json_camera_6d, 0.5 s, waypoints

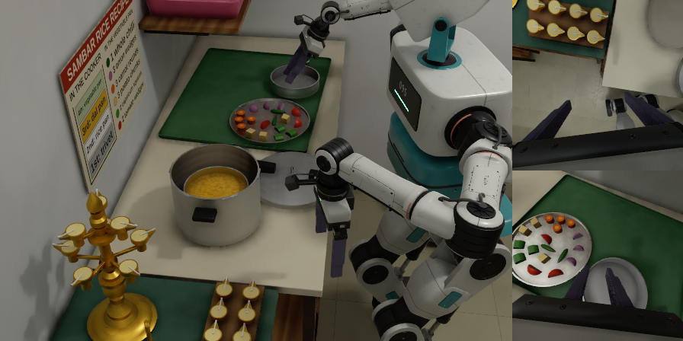R 110 -321 2183, -49 70 52, -9 -63 77, 40. L 161 175 1434, 2 78 62, -16 -61 78, 128. Base. Camera 1190, -3 -78 -62
{"right": {"position": [0.110, -0.321, 2.183], "rotation": [-0.868, -0.333, -0.369, -0.086, -0.632, 0.771], "gripper": 0.040}, "left": {"position": [0.161, 0.175, 1.434], "rotation": [-0.987, 0.117, -0.110, -0.159, -0.610, 0.776], "gripper": 0.128}, "base": [0.000, 0.000, 0.000]}

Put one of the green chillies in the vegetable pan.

{"right": {"position": [0.084, -0.235, 2.069], "rotation": [-0.926, -0.131, -0.354, -0.211, -0.600, 0.772], "gripper": 0.040}, "left": {"position": [0.161, 0.175, 1.434], "rotation": [-0.987, 0.118, -0.109, -0.159, -0.611, 0.776], "gripper": 0.128}, "base": [0.000, 0.000, 0.000]}
